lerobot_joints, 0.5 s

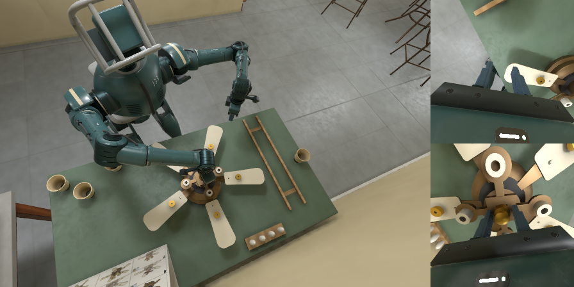R joints 117 2 -125 71 -51 70 156, 514 -2 153, 0 0 -100, -98 21 0, 41. L joints 90 70 -74 119 98 -104 -95, 374 303 195, 0 0 -100, 57 -82 0, 40. Torso joints 325. Base. Camera 673 -197 1024, -25 36 -90, 66 74 11
{"right_j1.pos": 116.8, "right_j2.pos": 2.1, "right_j3.pos": -125.5, "right_j4.pos": 71.5, "right_j5.pos": -51.3, "right_j6.pos": 70.5, "right_j7.pos": 155.6, "right_grip.pos": 37, "left_j1.pos": 90.2, "left_j2.pos": 70.1, "left_j3.pos": -73.6, "left_j4.pos": 119.4, "left_j5.pos": 98.4, "left_j6.pos": -104.3, "left_j7.pos": -94.7, "left_grip.pos": 36, "t1.pos": 325.1, "forward.pos": 0.0, "left.pos": 0.0, "turn_left.pos": 0.0}

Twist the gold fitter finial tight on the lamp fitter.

{"right_j1.pos": 112.2, "right_j2.pos": 4.7, "right_j3.pos": -117.7, "right_j4.pos": 71.1, "right_j5.pos": -59.7, "right_j6.pos": 75.1, "right_j7.pos": 105.1, "right_grip.pos": 37, "left_j1.pos": 90.2, "left_j2.pos": 70.1, "left_j3.pos": -73.6, "left_j4.pos": 119.4, "left_j5.pos": 98.4, "left_j6.pos": -104.3, "left_j7.pos": -94.7, "left_grip.pos": 36, "t1.pos": 325.1, "forward.pos": 0.1, "left.pos": 0.2, "turn_left.pos": 0.0}
